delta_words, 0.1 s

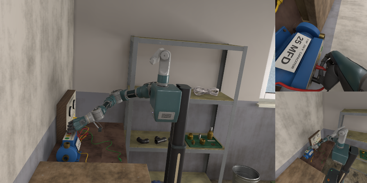R -404 679 1490, -83 51 23, -27 -2 -96, 0, tips 17 36 106, 19 57 109, 7 45 63, -10 43 56, -22 42 51. Base. Camera 851, 2 24 97, 100 -8 0

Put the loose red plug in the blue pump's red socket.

R right 2 up 1 away 1 tipaway 0 open 4t501494500i499508498m500499510r501496507l501498507
